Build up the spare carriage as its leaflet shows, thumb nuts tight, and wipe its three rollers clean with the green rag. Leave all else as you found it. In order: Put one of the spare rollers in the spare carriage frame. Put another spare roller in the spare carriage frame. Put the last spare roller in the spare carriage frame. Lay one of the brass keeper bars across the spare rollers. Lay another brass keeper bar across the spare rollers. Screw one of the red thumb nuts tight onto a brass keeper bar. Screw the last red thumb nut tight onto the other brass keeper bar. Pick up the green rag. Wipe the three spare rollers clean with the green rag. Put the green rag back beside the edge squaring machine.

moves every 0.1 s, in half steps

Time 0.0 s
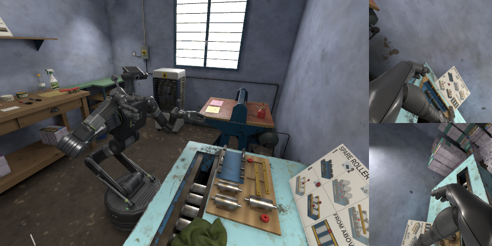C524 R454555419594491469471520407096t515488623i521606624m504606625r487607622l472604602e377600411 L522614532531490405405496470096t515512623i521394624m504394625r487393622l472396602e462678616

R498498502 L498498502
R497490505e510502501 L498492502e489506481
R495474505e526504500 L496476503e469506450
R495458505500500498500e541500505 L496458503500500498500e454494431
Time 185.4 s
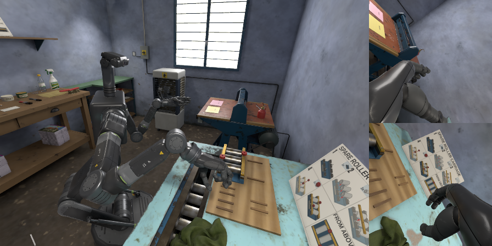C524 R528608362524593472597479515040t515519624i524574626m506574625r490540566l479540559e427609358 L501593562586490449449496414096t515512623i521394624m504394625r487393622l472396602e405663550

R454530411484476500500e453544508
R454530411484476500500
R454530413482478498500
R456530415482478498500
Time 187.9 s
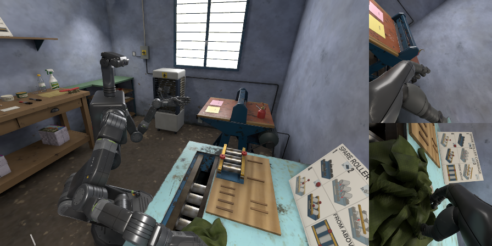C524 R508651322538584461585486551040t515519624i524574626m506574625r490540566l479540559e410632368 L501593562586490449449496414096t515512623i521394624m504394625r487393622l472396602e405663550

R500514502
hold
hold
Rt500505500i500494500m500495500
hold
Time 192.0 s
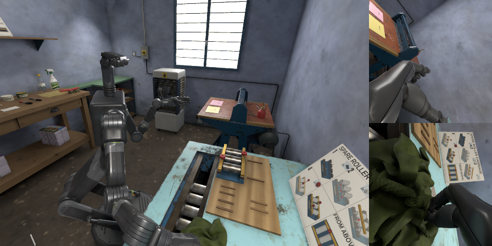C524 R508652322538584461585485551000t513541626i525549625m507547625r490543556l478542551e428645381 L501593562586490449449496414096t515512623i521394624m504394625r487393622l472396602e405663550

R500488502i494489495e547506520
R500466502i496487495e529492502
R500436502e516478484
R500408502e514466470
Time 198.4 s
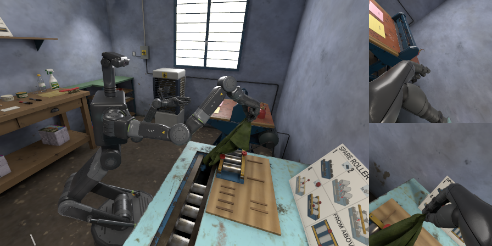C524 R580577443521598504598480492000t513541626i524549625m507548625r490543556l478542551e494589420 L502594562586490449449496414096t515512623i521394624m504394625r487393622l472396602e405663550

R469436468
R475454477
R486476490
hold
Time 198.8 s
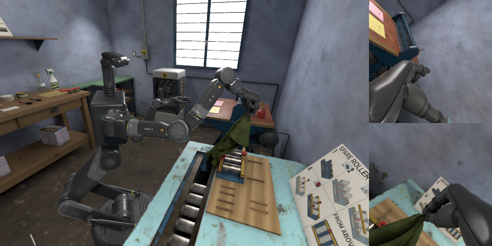C524 R576568438521598504598480492000t513541626i524549625m507548625r490543556l478542551e493583417 L502594562586490449449496414096t515512623i521394624m504394625r487393622l472396602e405663550

hold
hold
hold
hold
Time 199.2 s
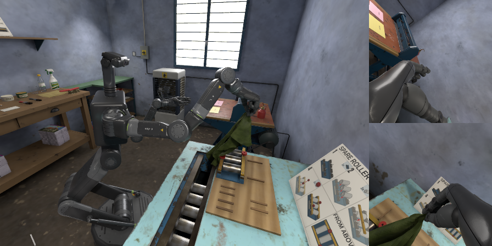C524 R576568438521598504598480492000t513541626i524549625m507548625r490543556l478542551e494583417 L502594562586490449449496414096t515512623i521394624m504394625r487393622l472396602e405663550

R494496501
R492496501
hold
hold
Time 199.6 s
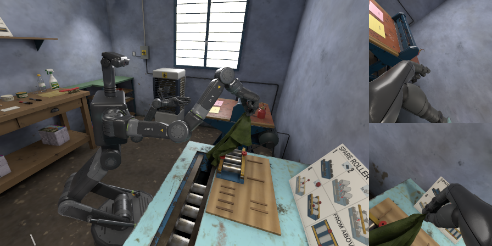C524 R575568438521598504598480492000t513541626i524549625m507548625r490543556l478542551e493583417 L502594562586490449449496414096t515512623i521394624m504394625r487393622l472396602e405663550

hold
hold
hold
hold
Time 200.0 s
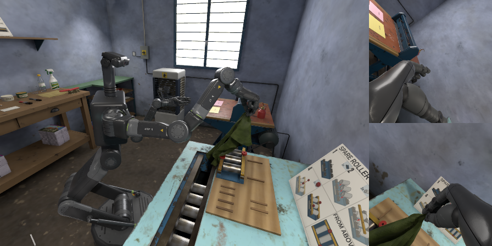C524 R575568438521598504598480492000t513541626i524549625m507548625r490543556l478542551e493583417 L502594562586490449449496414096t515512623i521394624m504394625r487393622l472396602e405663550

hold
hold
hold
hold
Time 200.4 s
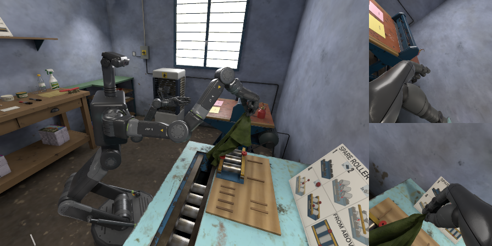C524 R575568438521598504598480492000t513541626i524549625m507548625r490543556l478542551e493583417 L502594562586490449449496414096t515512623i521394624m504394625r487393622l472396602e405663550

hold
hold
R505474495499500494500
R515450490496500486500
R524426485495502478500
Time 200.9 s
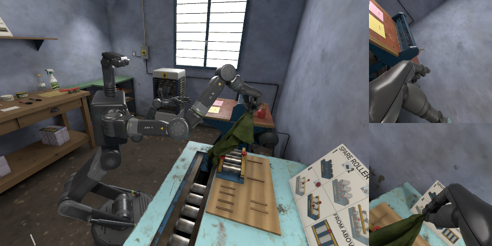C524 R578562436526596502596474492000t513541626i524549625m507548625r490543556l478542551e493581417 L502594562586490449449496414096t515512623i521394624m504394625r487393622l472396602e405663550

R532414482492502473500
R532412482492502471500
R526432486493500475500
R505492503499500494500
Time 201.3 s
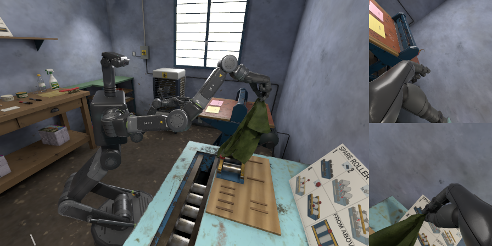C524 R585547433542591497590458493000t513541626i524549625m507548625r490543556l478542551e493572419 L502594562586490449449496414096t515512623i521394624m504394625r487393622l472396602e405663550

R483552521506500515500
R470584528508500527500
R468586529508498527500
R471570524505498524500
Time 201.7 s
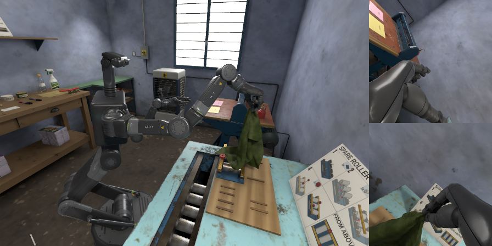C524 R579564438526596503596474492000t513541626i524549625m507548625r490543556l478542551e494580419 L502594562586490449449496414096t515512623i521394624m504394625r487393622l472396602e405663550

R478548517504500518500
R487522510501500510500
hold
R496498503
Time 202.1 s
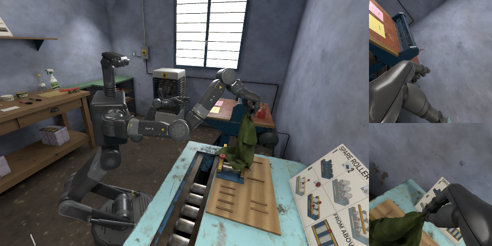C524 R577569440520598503598480492000t513541626i524549625m507548625r490543556l478542551e494583419 L502594562586490449449496414096t515512623i521394624m504394625r487393622l472396602e405663550

hold
hold
R497520506
R494546513
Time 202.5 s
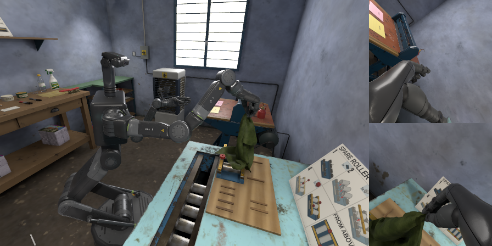C524 R577572441520598503598480492000t513541626i524549625m507548625r490543556l478542551e494585419 L502594562586490449449496414096t515512623i521394624m504394625r487393622l472396602e405663550

R492576517
R493592519e489572477
R493604521
R491608525
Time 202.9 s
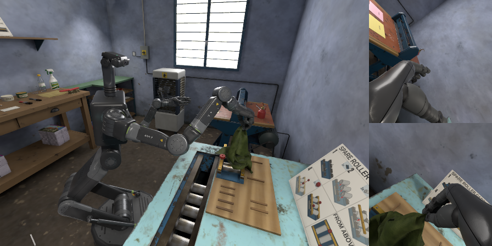C524 R576593445520598503598480492000t513541626i524549625m507548625r490543556l478542551e492600415 L502594562586490449449496414096t515512623i521394624m504394625r487393622l472396602e405663550

R492604531
R493600537
R496588545
R500574548
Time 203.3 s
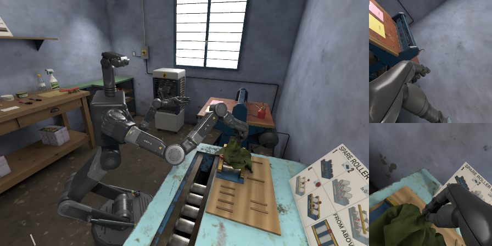C524 R575613452520598504598480492000t513541626i524549625m507548625r490543556l478542551e488613415 L502594562586490449449496414096t515512623i521394624m504394625r487393622l472396602e405663550

R501562554
R502560558
R504556562
R504550562
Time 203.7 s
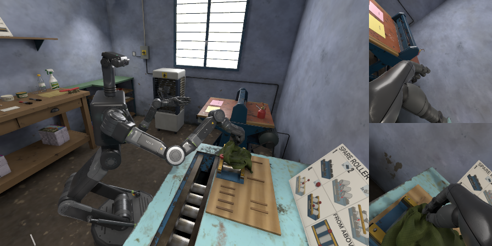C524 R577626465520598503598480492000t513541626i524549625m507548625r490543556l478542551e487619421 L502594562586490449449496414096t515512623i521394624m504394625r487393622l472396602e405663550

R503542552
R501530538
R501516522
hold
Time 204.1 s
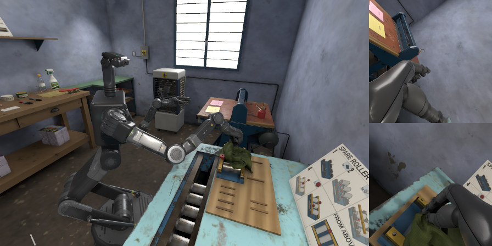C524 R577631471520598503598480492000t513541625i524549625m507548625r490543556l478542551e487622427 L502594562586490449449496414096t515512623i521394624m504394625r487393622l472396602e405663550

hold
hold
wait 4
R491512509
R487524510e493512493
